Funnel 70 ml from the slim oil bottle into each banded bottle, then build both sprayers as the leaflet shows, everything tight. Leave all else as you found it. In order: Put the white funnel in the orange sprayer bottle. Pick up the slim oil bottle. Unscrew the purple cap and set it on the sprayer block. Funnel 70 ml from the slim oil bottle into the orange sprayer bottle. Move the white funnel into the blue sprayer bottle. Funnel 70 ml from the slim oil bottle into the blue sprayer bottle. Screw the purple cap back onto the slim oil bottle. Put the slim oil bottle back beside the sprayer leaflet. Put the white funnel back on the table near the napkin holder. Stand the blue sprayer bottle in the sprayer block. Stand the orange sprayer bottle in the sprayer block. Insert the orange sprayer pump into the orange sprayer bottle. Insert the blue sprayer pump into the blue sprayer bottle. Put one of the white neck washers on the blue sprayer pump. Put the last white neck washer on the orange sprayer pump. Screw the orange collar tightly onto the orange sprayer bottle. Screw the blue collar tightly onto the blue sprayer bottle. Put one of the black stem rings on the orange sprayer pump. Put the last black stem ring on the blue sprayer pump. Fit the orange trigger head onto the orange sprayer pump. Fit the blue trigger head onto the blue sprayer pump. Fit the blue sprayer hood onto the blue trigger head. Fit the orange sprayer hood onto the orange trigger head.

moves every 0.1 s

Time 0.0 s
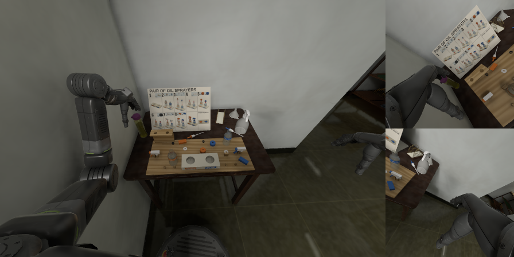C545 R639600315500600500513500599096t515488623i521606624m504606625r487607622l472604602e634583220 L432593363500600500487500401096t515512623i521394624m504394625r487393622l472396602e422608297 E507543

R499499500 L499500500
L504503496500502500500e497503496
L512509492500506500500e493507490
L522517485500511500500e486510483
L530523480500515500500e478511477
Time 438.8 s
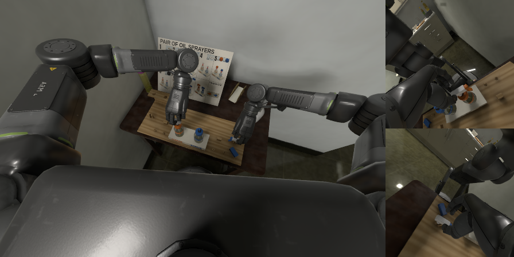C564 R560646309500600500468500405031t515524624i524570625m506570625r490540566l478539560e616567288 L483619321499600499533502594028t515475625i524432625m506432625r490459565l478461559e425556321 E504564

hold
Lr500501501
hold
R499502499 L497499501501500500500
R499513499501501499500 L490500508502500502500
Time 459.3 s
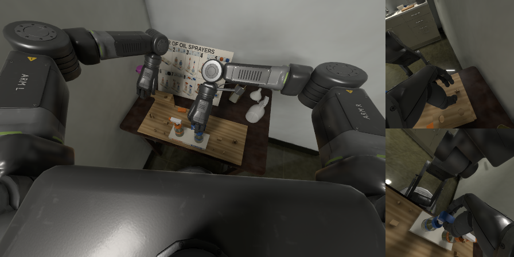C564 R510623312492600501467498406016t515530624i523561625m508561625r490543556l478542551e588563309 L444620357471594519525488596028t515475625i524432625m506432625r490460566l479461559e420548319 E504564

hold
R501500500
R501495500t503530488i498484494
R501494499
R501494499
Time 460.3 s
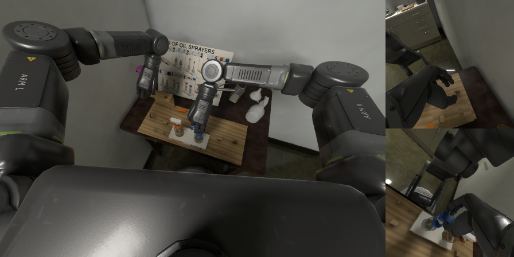C564 R510623312492600501467498406016t515529624i524560625m506561625r490543556l478542551e588563309 L444620357471594519525488596028t515475625i524432625m506432625r490460566l479461559e419548319 E504564

Rt503529489
Rt504534486i497484494m499486494
Rt504536485i496483494m499485494
Rt504536484
R501502500
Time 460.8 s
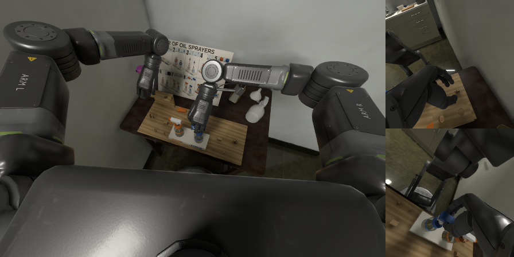C564 R510623312492600501467498406016t515530624i522561625m507561625r490543556l478542551e588563309 L444620357471594519525488596028t515475625i524432625m506432625r490460566l479461559e420548319 E504564

R501497500t505534485i498483493
R501494500501501500500t504532486
R501494500501502500500
R500497499t504530488i498485494m499486494
R500502499500501500500t504529489m499487494
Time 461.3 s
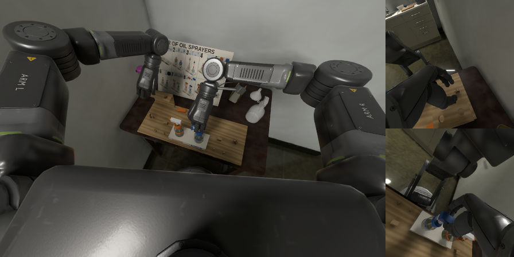C564 R510622312492600502465499406016t515530624i524561625m507561626r490543556l478542551e589562309 L444620357471594519525488596028t515475625i524432625m506432625r490460566l479461559e419548319 E504564

R500506498t504528489
R501508499i498486495
R501506499t503527490m499488495
hold
Rt503529489i497486495
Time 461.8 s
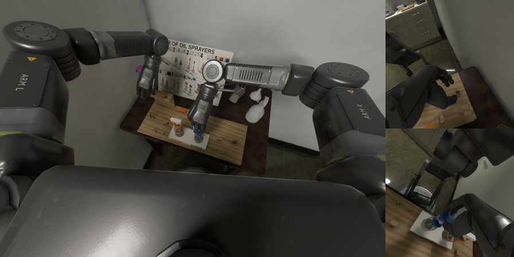C564 R510623312492600501465499406016t515529624i524560625m506561625r490543556l478542551e589563309 L444620357471594519525488596028t515475625i524432625m506432625r490460566l479461559e420548319 E504564

R501505500
hold
hold
Rt504530488m500487495
hold
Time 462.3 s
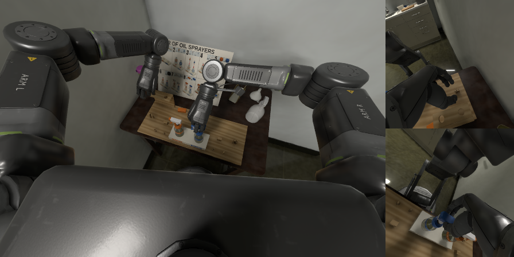C564 R509623312492600501465498406016t515529624i523560625m506561625r490543556l478542551e589563309 L444620357471594519525488596028t515475625i524432625m506432625r490460566l479461559e420548319 E504564

R501501499
R501496499
R501494498502500500500
R500494497503500500500t503529489
R500498496503500500500
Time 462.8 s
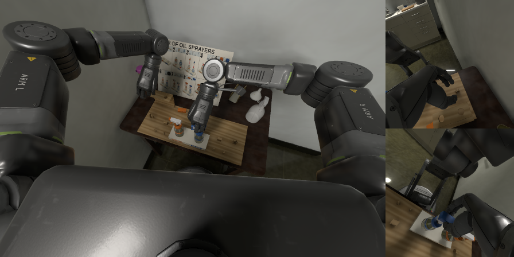C564 R509622311492600504465501406016t515530624i524561625m507561626r490543556l478542551e589562308 L444620357471594519525488596028t515475625i524432625m506432625r490460566l479461559e420548319 E504564

R500503497t503527490i498486495m499488495
R500507498t503526490
R500508499t503526491i498487495
R500505499t503525491
R501502499m499489495
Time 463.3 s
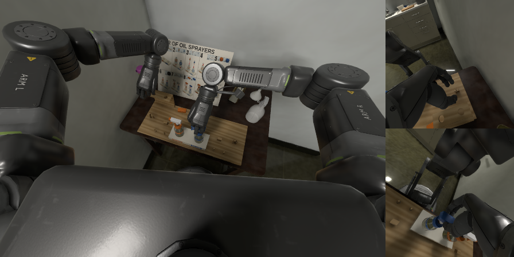C564 R509625311492600504465501406017t515529624i524561625m507561626r490543556l478542551e589564308 L444620357471594519525488596028t515475625i524432625m506432625r490460566l479461559e419548319 E504564

hold
Rt503527490m498488494
hold
Rt504528489i497486495
Rt504529488m500487494
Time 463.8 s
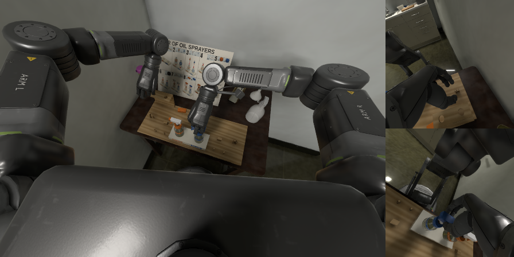C564 R510625311492600504465501406016t515530624i524561625m506561625r490543556l478542551e589564308 L444620357471594519525488596028t515475625i524432625m506432625r490460566l479461559e419548319 E504564

Rt504530488i497485494
hold
R501498499
hold
hold
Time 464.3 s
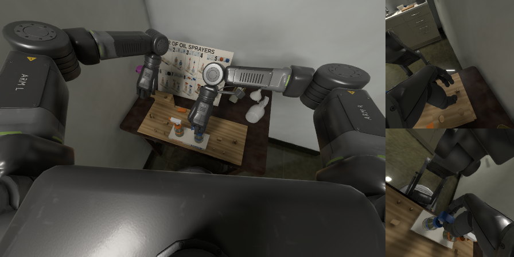C564 R510625311492600504465501406016t516530624i523561625m507561625r490543556l478542551e589564308 L444620357471594519525488596028t515475625i524432625m506432625r490460566l479461559e419548319 E504564

R500499499
hold
hold
R500502499e499498501
R500505499
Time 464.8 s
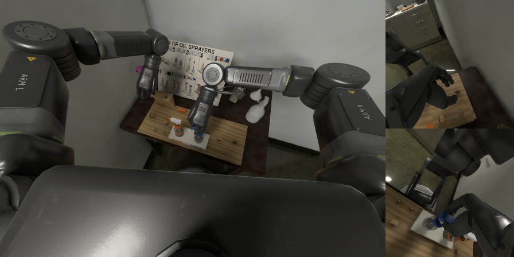C564 R510625311492600504465501406016t516530624i523561625m507561625r490543556l478542551e589563308 L444620357471594519525488596028t515475625i524432625m506432625r490460566l479461559e419548319 E504564

R501507499
R501507499
R501509499
R501512499
R501512499t504532487i498484494m498486494
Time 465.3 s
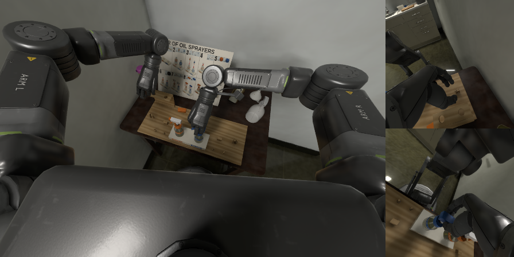C564 R509627311492600505465501406016t515529624i523560625m507561625r490543556l478542551e589564309 L444620357471594519525488596028t515475625i524432625m506432625r490460566l479461559e419548319 E504564

Rm498484493
R501507499t504534486i498483494
R501501499
R501497499
R501494499t504532487i496484494
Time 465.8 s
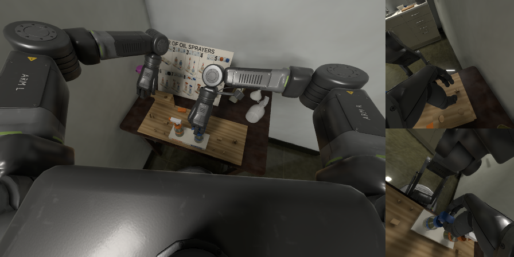C564 R510626311492600504465501406016t515529624i525560625m505561625r490543556l478542551e589564308 L444620357471594519525489596028t515475625i524432625m506432625r490460566l479461559e420548319 E504564

R500494499t503531488i496485494m500485493
R500495498t503528489i497486494m500486493
R500497498t503527490i498486495m500487494
Ri498487495
Rt503526491
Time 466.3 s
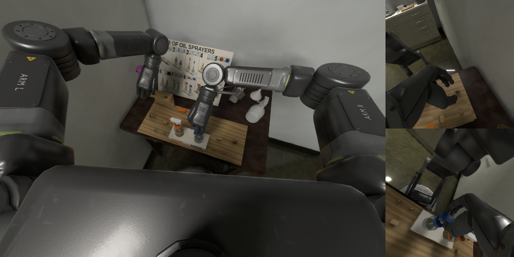C564 R510625311492600504465501406016t515529624i524561625m506561625r490543556l478542551e589563308 L444620357471594519525488596028t515475625i524432625m506432625r490460566l479461559e419548319 E504564

hold
hold
Ri498488496m499488494
hold
Rm499487494
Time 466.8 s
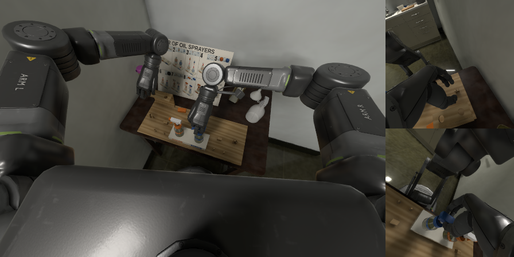C564 R510625311492600504465501406017t515529624i524561625m506561625r490543556l478542551e589563308 L444620357471594519525488596028t515475625i524432625m506432625r490460566l479461559e419548319 E504564

R501502499
R501506499
R501508499
R500506499
R501503499
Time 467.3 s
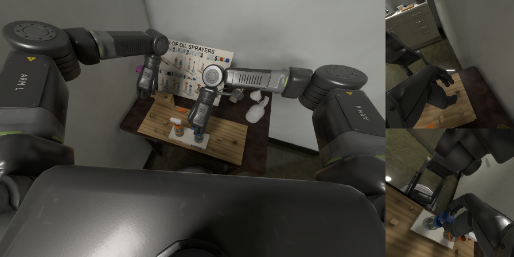C564 R509626311492600505465501406016t515529624i524560625m506560625r490543556l478542551e589564308 L444620357471594519525488596028t515475625i524432625m506432625r490460566l479461559e419548319 E504564

R501501499t502521494i498490497m500490496
R501500499t501507498i499497499m500497499
Rt500499500i500501500m500501500
Rt500499500i500501500
Rt500499500i500502500m500502500
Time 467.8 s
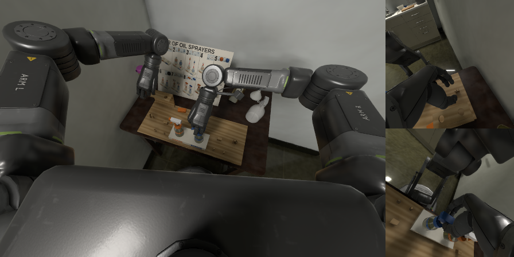C564 R509626311492600504465501406021t515527624i524562626m506562625r490543556l478542551e589564308 L444620357471594519525488596028t515475625i524432625m506432625r490460566l479461559e420548319 E504564

Rt500498500i500502500m500502500
Rt500495500i500507500m500507500r500499501l500499501
Rt500494500i500508500m500508500r500499502
Rt500497500r500498506l501498505
Rr500499504l501499504
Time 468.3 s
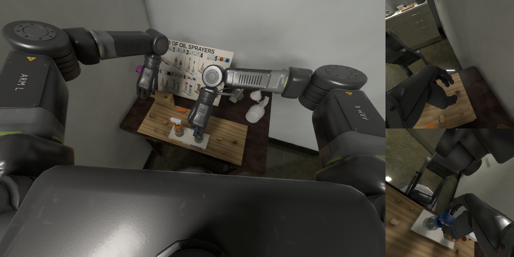C564 R510627311492600504465501406034t515521624i524571626m506571625r490541560l478540554e589564308 L444620357471594519525488596028t515475625i524432625m506432625r490460566l479461559e419548319 E504564

R501497499t500501500r500499507l501499506
R501490499r500499505e501492501
R501481499l500499504e501487502
R501476498
R501477498r500500501
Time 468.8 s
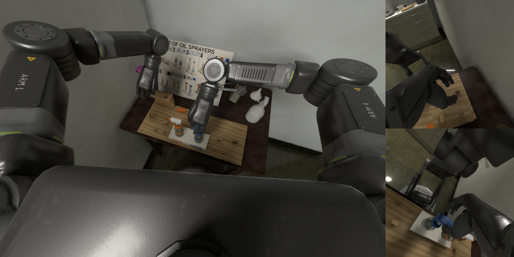C564 R510620311492600505465502406034t515522624i524571626m506571625r490540566l478539560e590561308 L444620357471594519525488596028t515475625i524432625m506432625r490460566l479461559e419548319 E504564

R501484498
hold
hold
hold
R497500505499511499500t500498500i500502500m500502500
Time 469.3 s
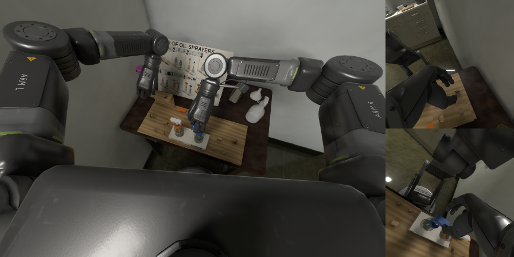C564 R510617311492600504464501407034t515522624i524571626m506571625r490540566l478539560e590559308 L444620357471594519525488596028t515475625i524432625m506432625r490460566l479461559e419548319 E504564

R494500512497522499500
R493500517496530499500e507500497
R492500519496532498500e507498497
R492500520496533498500e507497497
R491499520496534498500e506498497
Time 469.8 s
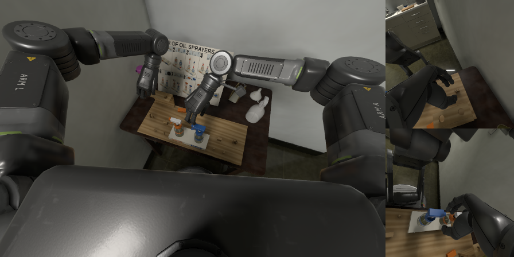C564 R506618320497600500423498436038t515520624i524573626m506573625r490540566l478539560e593559307 L444620357471594519525488596028t515475625i524432625m506432625r490460566l479461559e419548319 E504564

R491499519496534498500e505497498
R491499519496534498500e506493498
R492500519496534499500
R492499520496534499500
R492501519496533499500
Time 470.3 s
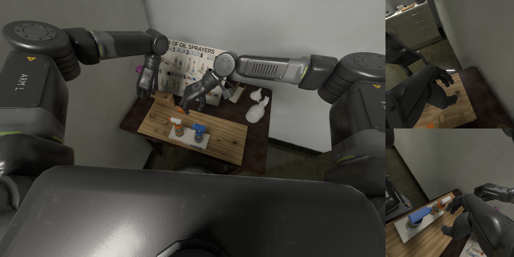C564 R502618330499600493401498490038t515520624i524573626m506573625r490540566l478539560e595556306 L444620357471594519525488596028t515475625i524432625m506432625r490460566l479461559e419548319 E504564

R492504519496533499500e498488502
R492509519496534500500e494486504
R492512519497534501500
R492517519497534502500
R493521519497534502500
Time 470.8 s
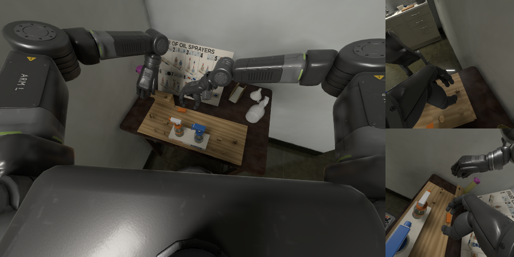C564 R497624340492599489411498545038t515520624i524573626m506573625r490540566l478539560e592550308 L444620357471594519525488596028t515475625i524432625m506432625r490460566l479461559e419548319 E504564

R493526519497534503500
R493529519498535504500
R493531518498535504500
R493530518499535504500
R493530519498535504500
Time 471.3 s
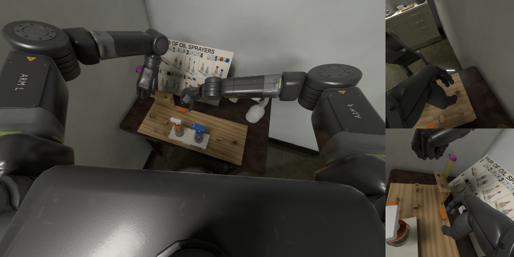C564 R493638349480598492450497587038t515520624i524573626m506573625r490540566l478539560e587564309 L444620357471594519525488596028t515475625i524432625m506432625r490460566l479461559e419548319 E504564

R493531519498535504500
R494531519498535504500
R493531518499534504500
R493528517499532503500e468532494
R494525514498528503500e468525495
